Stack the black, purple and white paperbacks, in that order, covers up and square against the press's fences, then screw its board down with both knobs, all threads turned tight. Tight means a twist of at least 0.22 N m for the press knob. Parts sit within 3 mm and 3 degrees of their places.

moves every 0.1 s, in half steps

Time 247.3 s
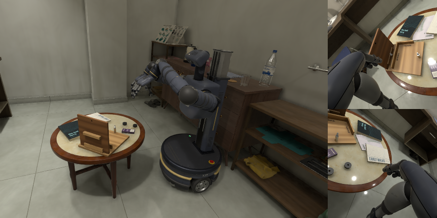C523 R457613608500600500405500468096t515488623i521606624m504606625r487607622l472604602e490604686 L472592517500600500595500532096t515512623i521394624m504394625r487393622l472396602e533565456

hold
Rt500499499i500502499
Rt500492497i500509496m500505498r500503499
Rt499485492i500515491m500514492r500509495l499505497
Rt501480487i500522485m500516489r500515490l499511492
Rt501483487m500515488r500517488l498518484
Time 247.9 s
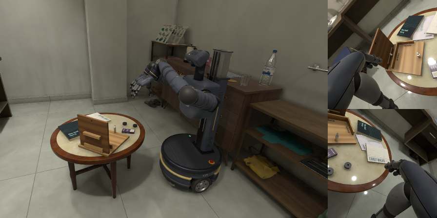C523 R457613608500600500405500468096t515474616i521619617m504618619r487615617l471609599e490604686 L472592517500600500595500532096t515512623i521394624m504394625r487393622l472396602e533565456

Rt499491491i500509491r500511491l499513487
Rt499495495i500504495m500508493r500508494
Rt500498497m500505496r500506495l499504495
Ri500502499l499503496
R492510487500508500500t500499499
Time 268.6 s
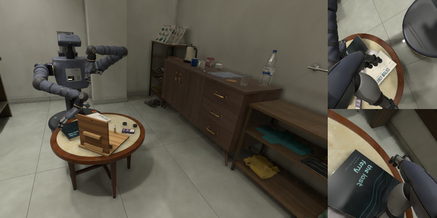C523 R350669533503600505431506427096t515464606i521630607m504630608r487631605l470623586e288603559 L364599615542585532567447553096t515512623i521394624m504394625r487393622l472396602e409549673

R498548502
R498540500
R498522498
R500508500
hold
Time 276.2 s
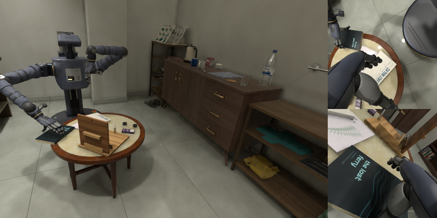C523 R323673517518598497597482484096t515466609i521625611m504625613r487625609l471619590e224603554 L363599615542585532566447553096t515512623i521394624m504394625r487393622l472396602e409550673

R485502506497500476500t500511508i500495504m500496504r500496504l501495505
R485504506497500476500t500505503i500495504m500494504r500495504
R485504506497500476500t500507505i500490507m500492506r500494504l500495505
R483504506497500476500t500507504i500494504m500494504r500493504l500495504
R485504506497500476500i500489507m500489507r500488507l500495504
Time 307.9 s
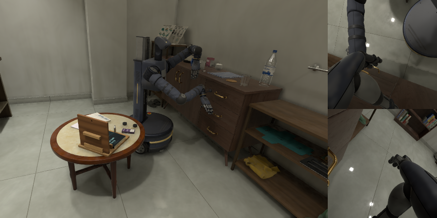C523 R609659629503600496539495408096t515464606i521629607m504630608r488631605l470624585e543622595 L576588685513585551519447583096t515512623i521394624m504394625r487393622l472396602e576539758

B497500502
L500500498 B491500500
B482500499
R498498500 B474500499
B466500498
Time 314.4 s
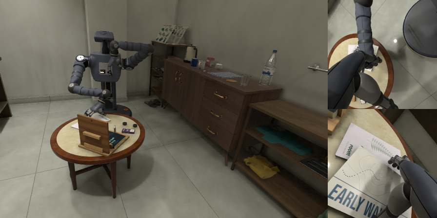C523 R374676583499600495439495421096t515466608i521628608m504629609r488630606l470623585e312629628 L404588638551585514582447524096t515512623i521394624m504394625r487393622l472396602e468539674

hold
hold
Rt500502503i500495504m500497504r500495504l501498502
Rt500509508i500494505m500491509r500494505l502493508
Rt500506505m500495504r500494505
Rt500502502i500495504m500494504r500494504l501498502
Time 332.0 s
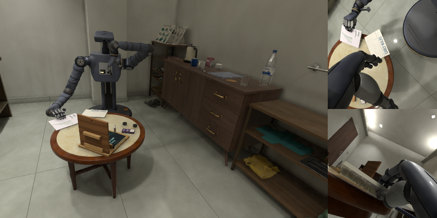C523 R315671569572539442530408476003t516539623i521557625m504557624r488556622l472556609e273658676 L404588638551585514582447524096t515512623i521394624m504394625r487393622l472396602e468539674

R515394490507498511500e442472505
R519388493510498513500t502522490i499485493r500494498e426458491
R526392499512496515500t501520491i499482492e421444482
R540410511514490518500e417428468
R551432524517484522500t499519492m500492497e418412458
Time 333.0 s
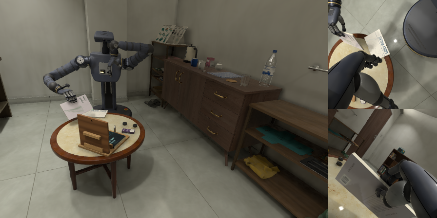C523 R335638579557577473568437462001t518541622i522559625m504556625r487553621l472556609e240621660 L404588638551585514582447524096t515512623i521394624m504394625r487393622l472396602e468539674

R528490531518496532500
R517488526518500532500
R513488521516506532500
R506490513512512533500t498519491i498481492m501493496
R501490510510516533500
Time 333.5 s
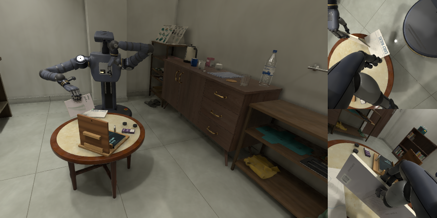C523 R339636586530594485581466452001t518541622i522559625m504556625r487553621l472556609e241609650 L404588638551585514582447524096t515512623i521394624m504394625r487393622l472396602e468539674

R497490504506522529500
R492490497502526528500
R489492491497528525500
R486492488492530519500
R486492486488532516500t497520491
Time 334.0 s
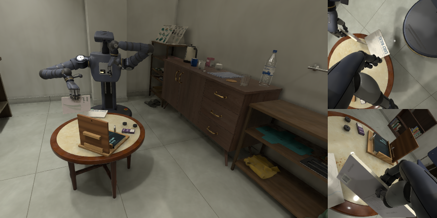C523 R335635584503598481573485433002t518541622i522558625m504556625r487553621l472556609e245608644 L404588638551585514582447524096t515512623i521394624m504394625r487393622l472396602e468539674

R486492484483532512500
R489492481481530507500
R489494481478530503500
R492496483476528499500
R494496487475526495500
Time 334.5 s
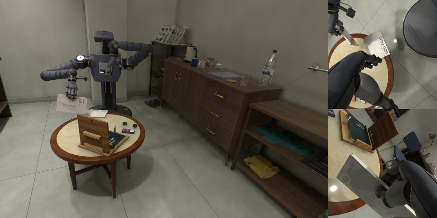C523 R332633579490593465552474418002t517541622i522558625m504556625r487553621l472556609e249611642 L404588638551585514582447524096t515512623i521394624m504394625r487393622l472396602e468539674

R494496489473524493500t496519491
R497498490470522490500
R499498492470520486500
R499498494470520486500
R499496494470518486500
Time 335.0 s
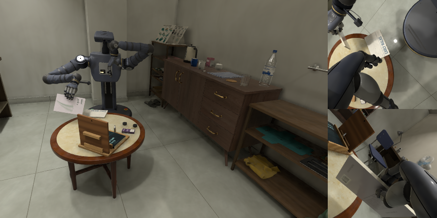C523 R331632575491582443530448420002t517540622i522558625m504556624r487553621l472556609e251619644 L404588638551585514582447524096t515512623i521394624m504394625r487393622l472396602e468539674

R501496496470516484500
R501498496469514482500
R502500498472514484500e512530513
R504498498474512485500
R504498499478510489500
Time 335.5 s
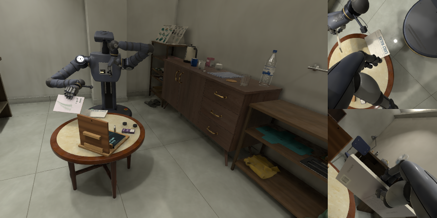C523 R332630574494565425510425434002t517540622i522558625m504556624r487553621l472556609e254628648 L404588638551585514582447524096t515512623i521394624m504394625r487393622l472396602e468539674

R502500500487506494500
hold
R500498500
Rt496519492i498482491
hold
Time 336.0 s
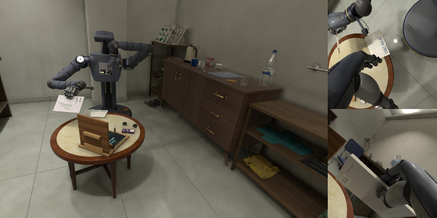C523 R332630574493561421506422438002t517540622i521558625m504556624r487553621l472556609e255630649 L404588638551585514582447524096t515512623i521394624m504394625r487393622l472396602e468539674

hold
B500500502
B500500508
B500500518
B500500529
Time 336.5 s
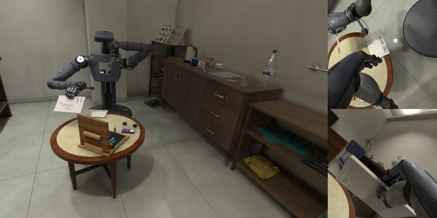C523 R335630573495561421508422438002t515539623i519557624m504556624r487553621l472556609e257630646 L406588639551585515581447526096t515512623i521394624m504394625r487393622l472396602e469539676

L502500502 B500500538
R502498500 B500500546
B500500553
B500500560
R502500502 B500500566
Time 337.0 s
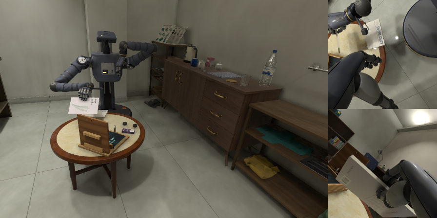C523 R363630572510561422519422441002t515539623i519557624m504556624r487553621l472556609e273630629 L421588649547585524575447540096t515512623i521394624m504394625r487393622l472396602e476539698

B500500572
L502500502 B500500576
R500498500500498500500 B500500578
B500500580
B500500581
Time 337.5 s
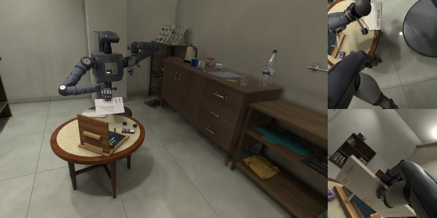C523 R407630580532562428535422449002t515539623i519557624m504556624r487553621l472556609e304630610 L440588671538585536560447560096t515512623i521394624m504394625r487393622l472396602e479539733

R500498502 B500500581
B500500579
B500500576
B500500572
B500500567
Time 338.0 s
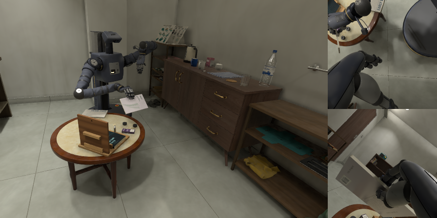C523 R447630601552562441549422461002t515539623i519557624m504556624r487553621l472556609e339630599 L452588698526585546540447575096t515512623i521394624m504394625r487393622l472396602e471539768

B500500560
B500500553
R498500498 L498498498 B500500546
B500500538
B500500529
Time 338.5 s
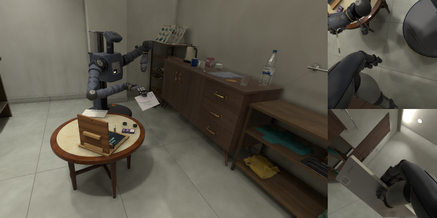C523 R469630621562562452555422471002t515539623i519557624m504556624r487553621l472556609e364630598 L455588717517585550525447581096t515512623i521394624m504394625r487393622l472396602e460539789

B500500519
R498498498 B500500510
L500500498 B502500502
B507500499
B514500499
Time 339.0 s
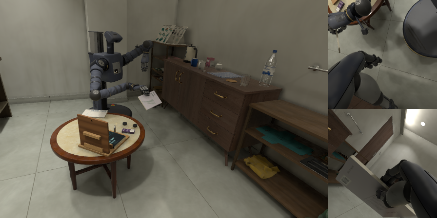C523 R473630624564561454556422474002t515539623i519557624m504556624r487553621l472556609e369630598 L456588720515585551522447582096t515512623i521394624m504394625r487393622l472396602e459539793

R502502500500502500500 B521500500
B528500500
R500500500 B535500500
B541500500
B546500500
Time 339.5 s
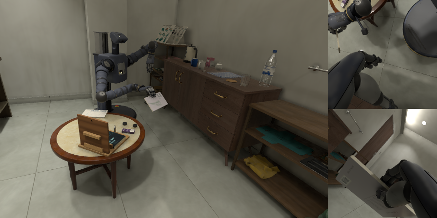C523 R489630619564562454556422473002t515539623i519557624m504556624r487553621l472556609e385630593 L472588714515585551522447582096t515512623i521394624m504394625r487393622l472396602e474539787

B552500500
B557500500
B561500500
B564500500
B567500500
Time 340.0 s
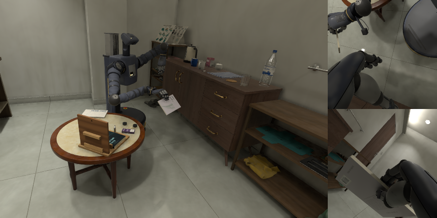C523 R518630608564562454556422473002t515539623i519557624m504556624r487553621l472556609e414630582 L501588703515585551522447582096t515512623i521394624m504394625r487393622l472396602e504539776

B569500500
B571500500
B572500500
B572500500
B571500500
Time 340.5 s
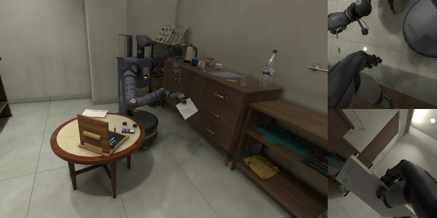C523 R555630594564562454556422473002t515539623i519557624m504556624r487553621l472556609e451630568 L538588689515585551522447582096t515512623i521394624m504394625r487393622l472396602e540539762

B570500500
B568500500
B566500500
B562500500
B558500500
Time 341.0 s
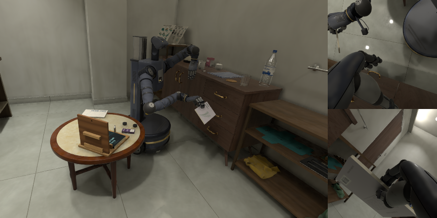C523 R589630581564562454556422473002t515539623i519557624m504556624r487553621l472556609e485630555 L572588676515585551522447582096t515512623i521394624m504394625r487393622l472396602e575539750

B554500500
Rt497519492m500495498 B549500500
B543500500
B537500500
B530500500
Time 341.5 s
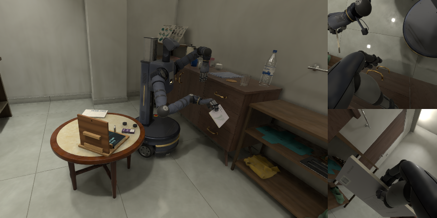C523 R613630573564562454556422473002t515539623i519557624m504556624r487553621l472556609e509630547 L596588668515585551522447582096t515512623i521394624m504394625r487393622l472396602e599539741

B524500500
B517500500
B510500500
B503500499
B500500495
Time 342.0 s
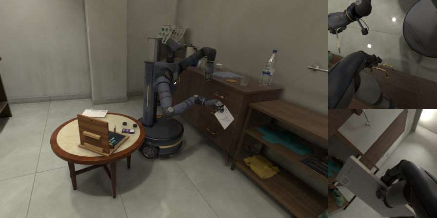C523 R621630570564562454556422473002t515539623i519557624m504556624r487553621l472556609e517630544 L604588665515585551522447582096t515512623i521394624m504394625r487393622l472396602e606539738

B500500487
B500500478
R500500498 B500500471
B500500464
R498498498 L500500498 B500500456
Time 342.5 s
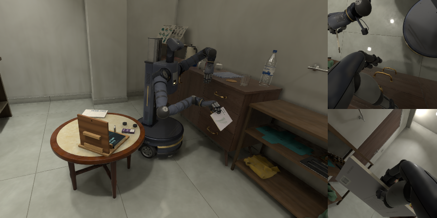C523 R611630560559562448553422468002t515539623i519557624m504556624r487553621l472556609e506630543 L603588656519585549529447580096t515512623i521394624m504394625r487393622l472396602e612539729

L500500498 B500500449
B500500443
B500500438
R498500500 B500500433
B500500429
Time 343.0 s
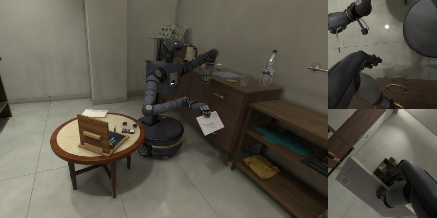C523 R584630539546562436545422457002t515539623i519557624m504556624r487553621l472556609e477630546 L597588635530585544546447571096t515512623i521394624m504394625r487393622l472396602e622539704

B500500425
B500500422
L498500498 B500500420
R498498500 B500500418
B500500417
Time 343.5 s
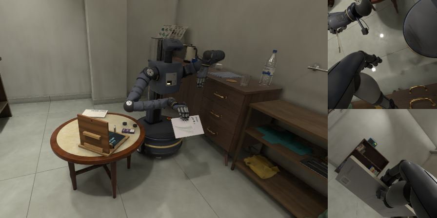C523 R542630521526562426530422446002t515539623i519557624m504556624r487553621l472556609e442630560 L583588609541585533565447554096t515512623i521394624m504394625r487393622l472396602e627539667

B500500417
B500500418
B500500420
B500500422
B500500426
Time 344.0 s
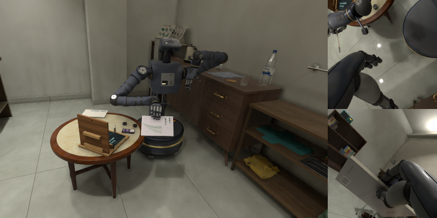C523 R495630517502562421513422439002t515539623i519557624m504556624r487553621l472556609e411630584 L561588588549585519579447532096t515512623i521394624m504394625r487393622l472396602e620539630

B500500430
L502500502 B500500435
R502498500 B500500439
B500500445
B500500452
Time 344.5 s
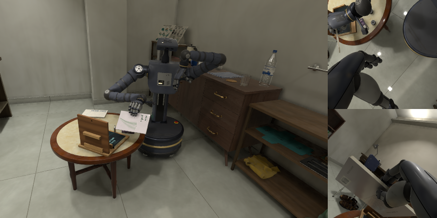C523 R459630523483562423497422438002t515539623i519557624m504556624r487553621l472556609e394630609 L539588577552585507584447512096t515512623i521394624m504394625r487393622l472396602e608539603

B500500459
B500500466
R502500500 B500500474
B500500482
B500500490
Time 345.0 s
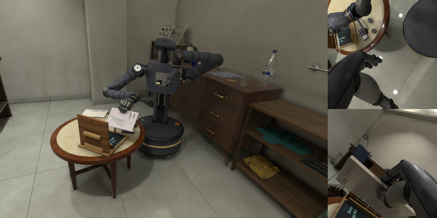C523 R442630530474562426490422439002t515539623i519557624m504556624r487553621l472556609e387630622 L528588573553585500585447502096t515512623i521394624m504394625r487393622l472396602e599539592

R502498500 L502498502
hold
L502500500
hold
hold
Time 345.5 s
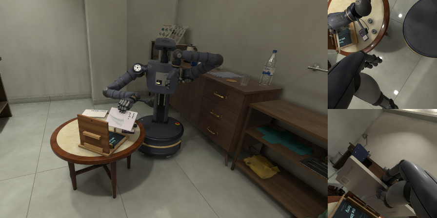C523 R441630530473562426490422439002t515539623i519557624m504556624r487553621l472556609e387630623 L528588573553585500585447502096t515512623i521394624m504394625r487393622l472396602e599539591

R489516479
R476534455
R468546438
R467548436
R473548445e509504491
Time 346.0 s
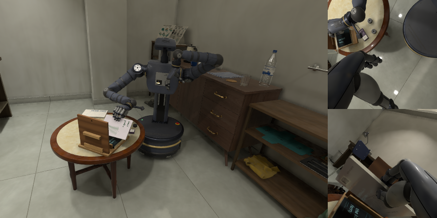C523 R435641516473562426490422438002t515539623i519557624m504556624r487553621l472556609e389631622 L528588573553585500585447502096t515512623i521394624m504394625r487393622l472396602e599539591

R479546460e509504491
R489546479498502498500e512512496
R498546496497506494500
R503544510497510490500
R506544517494512487500
